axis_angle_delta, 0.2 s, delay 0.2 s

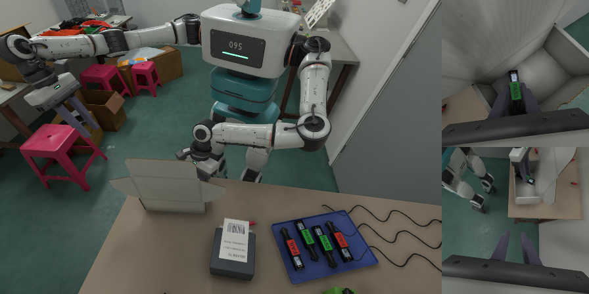R 579 -303 235, -8 30 -95, 97 25 0, 30. L 524 35 28, 37 -3 -93, -8 -100 0, 32. Base. Camera 813 305 690, -60 -32 -73, -48 88 1

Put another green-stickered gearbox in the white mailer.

right position: 0.0 0.0 0.0
left position: 0.0 0.1 6.0
base: 0.0 0.0 0.0
